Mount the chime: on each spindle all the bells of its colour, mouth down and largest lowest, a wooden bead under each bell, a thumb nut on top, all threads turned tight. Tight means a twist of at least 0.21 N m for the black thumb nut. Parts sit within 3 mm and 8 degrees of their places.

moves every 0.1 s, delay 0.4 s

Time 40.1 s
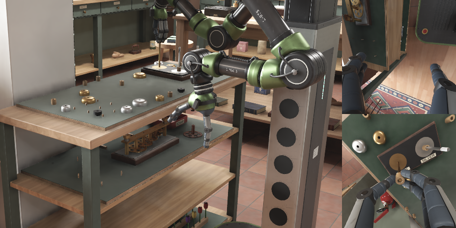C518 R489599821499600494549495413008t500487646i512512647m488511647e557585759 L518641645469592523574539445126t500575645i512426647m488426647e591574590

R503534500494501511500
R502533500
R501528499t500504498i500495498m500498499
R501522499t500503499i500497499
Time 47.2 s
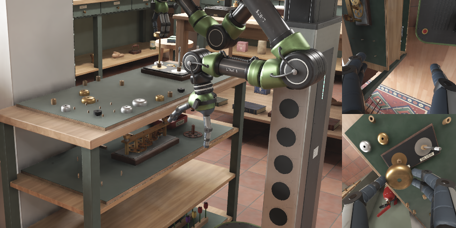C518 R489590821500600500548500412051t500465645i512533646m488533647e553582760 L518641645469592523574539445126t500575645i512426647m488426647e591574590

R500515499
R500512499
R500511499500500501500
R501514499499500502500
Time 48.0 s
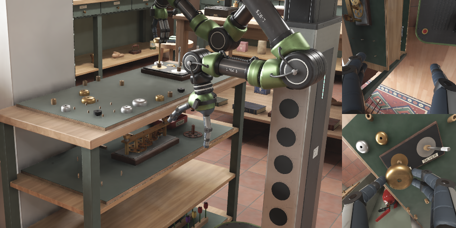C518 R489597820500600500548500412051t500465645i512533646m488533647e556585758 L518641645469592523574539445126t500575645i512426647m488426647e591574590

R503534500489500523500
R503535500491500518500
R502534500494501513500
R501529499
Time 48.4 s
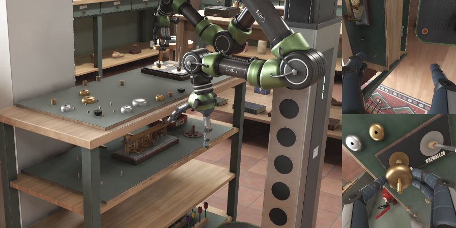C518 R489607821486599492548500412051t500465645i512533646m488533647e563589756 L518641645469592523574539445126t500575645i512426647m488426647e591574590

R501523499t500506499i500497499m500493499
R501515499t500502500i500499500m500498500
Rt500499500i500501500m500501500
Rt500498500i500502500m500502500
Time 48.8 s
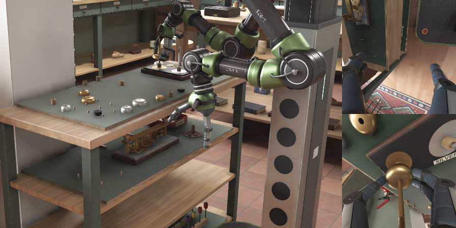C518 R489618820470594484548500412051t500465645i512533646m488533646e570593754 L518641645469592523574539445126t500575645i512426647m488426647e591575590

Rt500497500i500503500m500503500
R500500499t500496500i500504500m500504500
Ri500504500m500505500
hold
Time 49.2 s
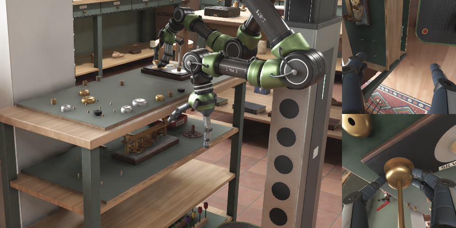C518 R489622820469594484547501412054t500464645i512535646m488534647e571594753 L518641645469592523574539445126t500575645i512426647m488426647e591575590

hold
R503491501t500509500i500491500m500490500
R506484503t500512500i500488500m500488500
R514479510501501497500t500512500i500488500m500488500
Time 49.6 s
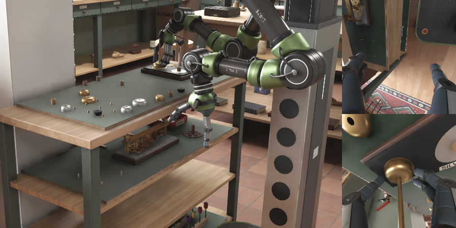C518 R489622820469594484547501412062t500460645i512539646m488539647e571594753 L518641645469592523574539445126t500575645i512426647m488426647e591575590

R523480518502503494500t500512500i500488500m500488500
R531486533504506490500t500501500i500499500m500498500
R537495546506509486500t500504499i500497500m500496499
R538506556506510483500t500505500i500496500m500495500
R537512561507510482500t500504500
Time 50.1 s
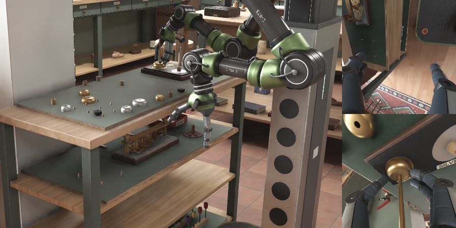C518 R492618822470594484547500412039t500472645i512528646m488528647e571593755 L518641645469592523574539445126t500575645i512426647m488426647e591575590

R533516558506510483500t500503500i500496500
R530517551505509485500t500502500m500498500
R524515539504506489500t500506498i500496499m500496498
R518512527t500501500i500499500m500499499
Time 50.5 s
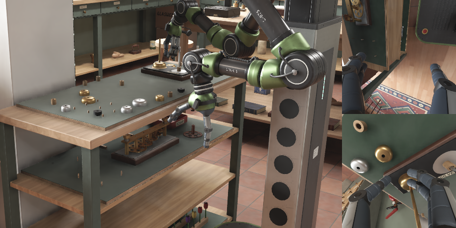C518 R503617838483598492539499408027t500478645i512523646m488521647e568589762 L518641645469592523574539445126t500575645i512426647m488426647e591575590

R511507515502502497500m500501500
hold
R502500502
hold
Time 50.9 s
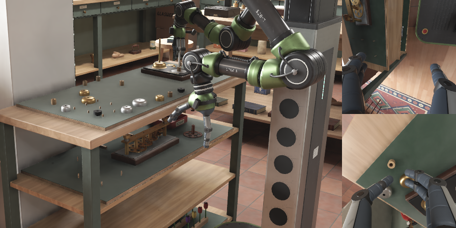C518 R512623855499600498530499405019t500482644i512519646m488517646e566584770 L518641645469592523574539445126t500575645i512426647m488426647e591574590

hold
hold
R500509499
R500518499
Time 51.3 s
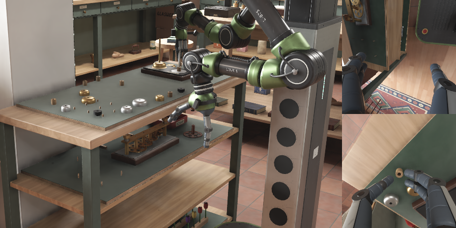C518 R513624858500600500529500404021t500481645i512519646m488519646e566583770 L518641645469592523574539445126t500575645i512426647m488426647e591574590

R500521499
R500515500501500500500t500503500i500497500m500496500
R500508500t500504500i500496500
Ri500496500m500496500
R500501499t500504500i500496500m500496500
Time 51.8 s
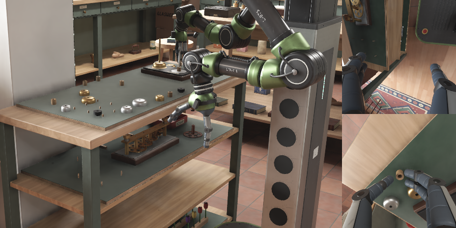C518 R513629858500600499529499404021t500481645i512519646m488519646e566584770 L518641645469592523574539445126t500575645i512426647m488426647e591574590

Rt500504500i500496500m500496500
Rt500504500i500496500m500496500
Rt500499500i500501500m500495500
R501495499t500502499i500498499m500498499
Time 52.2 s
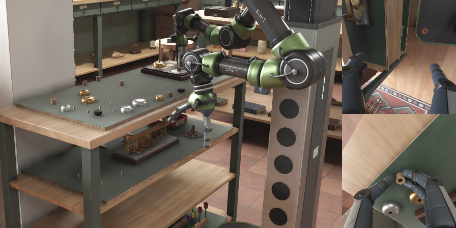C518 R513631858500600500529500404013t500485645i512515646m488515646e567584770 L518641645469592523574539445126t500575645i512426647m488426647e591574590

R500490498t500505497i500496498m500497498
R499482496t500504498i500497499m500500499
R496475493
R491465486500498500500t500503500i500497499m500499500
R486456479500496500500
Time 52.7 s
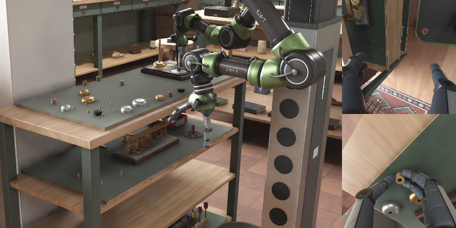C518 R513631858500600500529500404010t500486645i512514646m488512647e567584770 L518641645469592523574539445126t500575645i512426647m488426647e591575590

R481447471500493500500
R477442465500492500500i500496499m500498499
R473441460500492500500
R472442458499492500500t500504498i500495499m500497499
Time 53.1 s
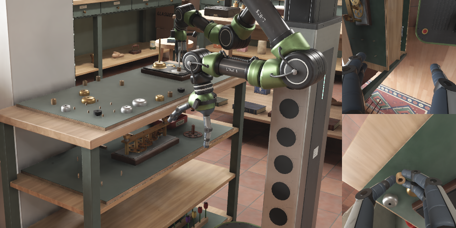C518 R512622855500600500530500404009t500487645i512514646m488512646e565584769 L518641645469592523574539445126t500575645i512426647m488426647e591574590

R470445455499492500500
R469450453499492500500
R469461453500493500500i500495498
R471474457500494500500
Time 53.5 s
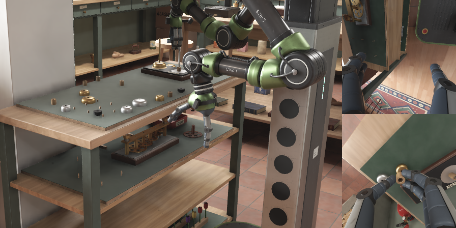C518 R504604844500600501538501407009t500487645i512514646m488512646e561583766 L518641645469592523574539445126t500575645i512426647m488426647e591575590

R477489466
R484500475499497500500
R491504485
hold
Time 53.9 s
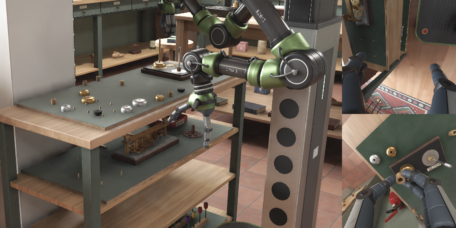C518 R494589829500600501545501411008t500487645i512513647m488512646e554581763 L518641645469592523574539445126t500575645i512426647m488426647e591575590

hold
hold
hold
R500505500498500497500
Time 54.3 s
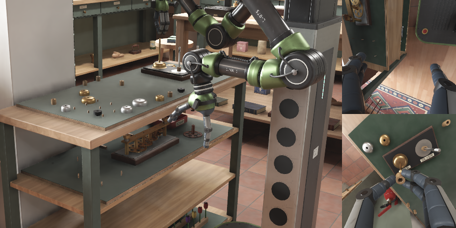C518 R489588821500600500548500412008t500487645i512513646m488512646e553582760 L518641645469592523574539445126t500575645i512426647m488426647e591574590

R500509500497500495500
R500511500
R500511500
R501513500
R501517499
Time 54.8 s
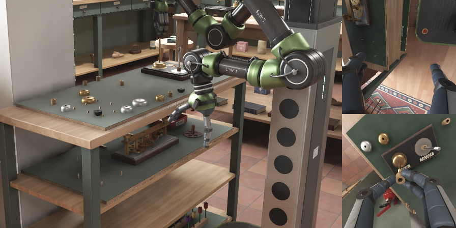C518 R489589821501600499548498412008t500487645i512513646m488512646e552581761 L518641645469592523574539445126t500575645i512426647m488426647e591574590

R501524499
R501530499
R501535499
R501537500
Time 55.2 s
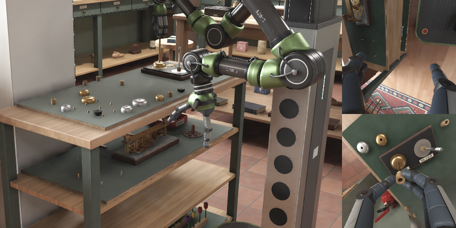C518 R489594821504600497548496412008t500487645i512513646m488512646e553582760 L518641645469592523574539445126t500575645i512426647m488426647e591574590

R500537500
R501536499
R501531499
R501525499t500503499i500496498m500499499
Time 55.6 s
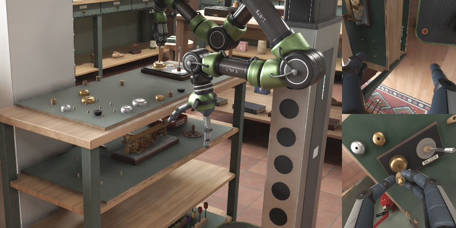C518 R489603821505600497548495413008t500487645i512513646m488512646e556585758 L518641645469592523574539445126t500575645i512426647m488426647e591574590

R501516499t500501500i500499500m500499500
R500509500t500499500i500501500m500501500
Rt500498500i500502500m500502500
Rt500497500i500503500m500504500
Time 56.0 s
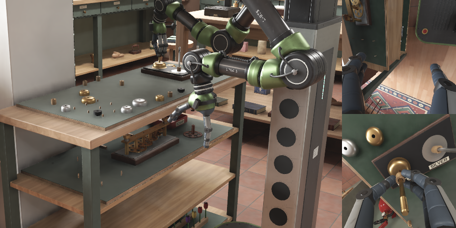C518 R489615821505600497548495413008t500487645i512513646m488512646e558587755 L518641645469592523574539445126t500575645i512426647m488426647e591574590

R501499499t500496500i500504500m500505500
hold
Rt500497500m500503500
hold
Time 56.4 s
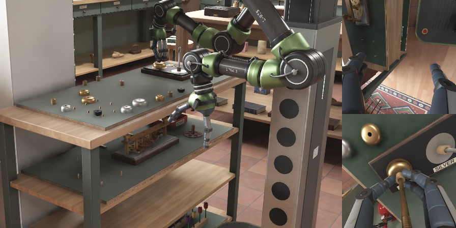C518 R489618821504600497548496412012t500485645i512515647m488513646e559588755 L518641645469592523574539445126t500575645i512426647m488426647e591574590

R501494499t500491500i500508500m500509500
R503486499t500484500i500516500m500517500
R502480494t500483500i500517500m500517500
R500481484500498500500
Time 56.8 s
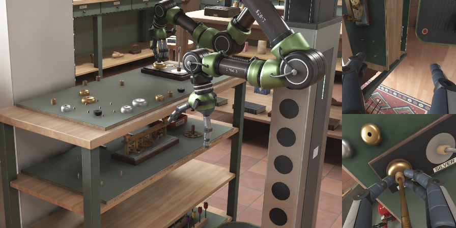C518 R489618821504600497548496412020t500481645i512519647m488518646e559588755 L518641645469592523574539445126t500575645i512426647m488426647e591574590

R492486469500496501500
R483494452500494501500
R473499439501493501500
R465503429501491502500
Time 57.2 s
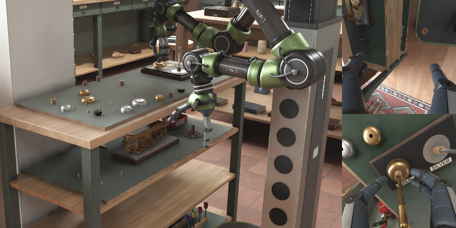C518 R489614819504600498549496413053t500464645i512535647m488534646e559588755 L518641645469592523574539445126t500575645i512426647m488426647e591574590

R460505425501491502500
R458506423500490502500
R457507423500490502500
R456508423500490501500
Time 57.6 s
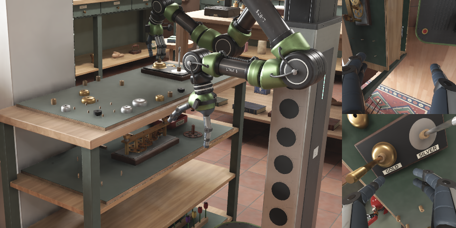C518 R482613802503600499555497417057t500462645i512537647m488536646e558590747 L518641645469592523574539445126t500575645i512426647m488426647e591575590

R456508423500490501500
R455508423499490501500
R456508423499490501500
R455508424499490501500
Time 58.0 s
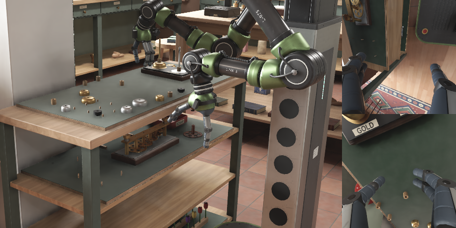C518 R469615776501600500564499423057t500462645i512537647m488536646e555591737 L518641645469592523574539445126t500575645i512426647m488426647e591575590

R456509424500490500500
R456509424500490500500
R456509423500490500500
R456509423499490501500
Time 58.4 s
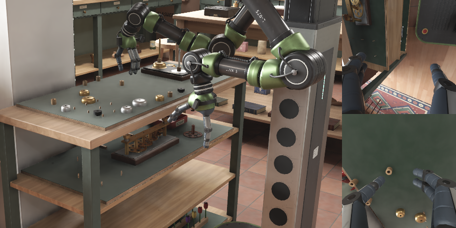C518 R455618751501600499572499431057t500462645i512537647m488536646e548588729 L518641645469592523574539445126t500575645i512426647m488426647e591575590

R458509426499491501500
R461509430499491501500
R468508440500493501500
R476506454500495501500
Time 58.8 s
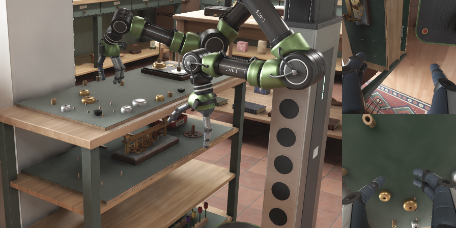C518 R440621726502600500580498440057t500462645i512537647m488536646e538581720 L518641645469592523574539445126t500575645i512426647m488426647e591575590

R485503469
hold
R497499494499499501500
hold
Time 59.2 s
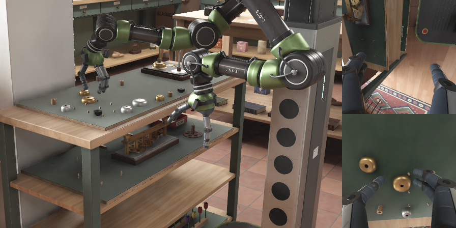C518 R429624705502600500585499447057t500462645i512537647m488536646e528570710 L518641645469592523574539445126t500575645i512426647m488426647e591575590

R501499500
hold
R501501500
R501510500
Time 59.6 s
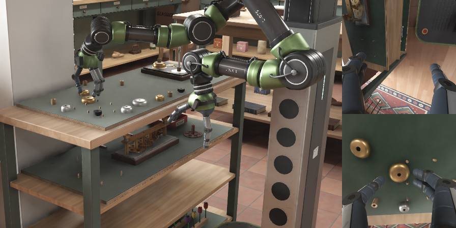C518 R427625701501600499585499448057t500462645i512537647m488536646e526568708 L518641645469592523574539445126t500575645i512426647m488426647e591575590

R501518500
R501520500
R501516500
R501509500
hold
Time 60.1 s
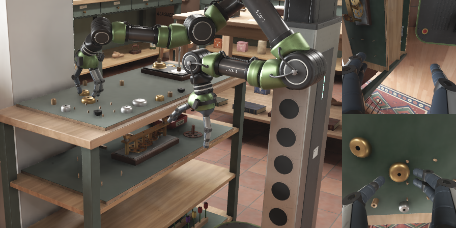C518 R427627700501600499585499448057t500462645i512537647m488536646e526568708 L518641645469592523574539445126t500575645i512426647m488426647e591575590

hold
hold
Rt500499501
hold
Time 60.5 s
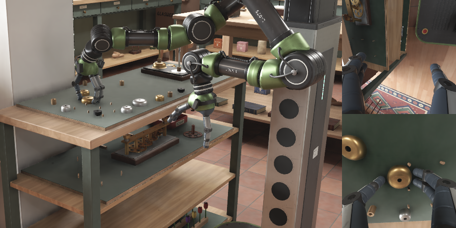C518 R427631701501600499585499448056t500463645i512537647m488536646e526567708 L518641645469592523574539445126t500575645i512426647m488426647e591575590

Rt500505500i500495500m500495500
Rt500505500
Ri500495500
Rt500505500i500495500m500495500
Rt500505500i500495500
Rt500505500i500495500m500495500
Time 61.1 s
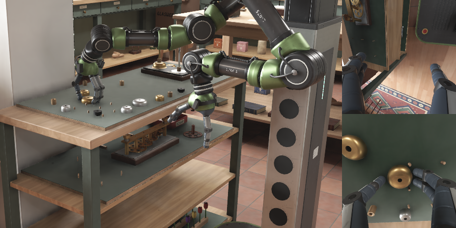C518 R427631701500600500585499448054t500464645i512535647m488534646e526567708 L518641645469592523574539445126t500575645i512426647m488426647e591575591

Rt500505500i500495500m500495500
Rt500501500i500499500m500500501
Rt500505499i500497499m500498500
Rt500508498i500495499m500496499
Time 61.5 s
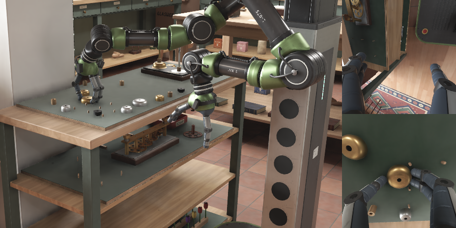C518 R427631700500600500585499448047t500466646i512531647m488530646e526567708 L518641645469592523574539445126t500575645i512426647m488426647e591575590

R503500500
R503495500t500508499i500494499m500494499
R504489503
R507481510
R513475522500502500500
R522470537500504500500
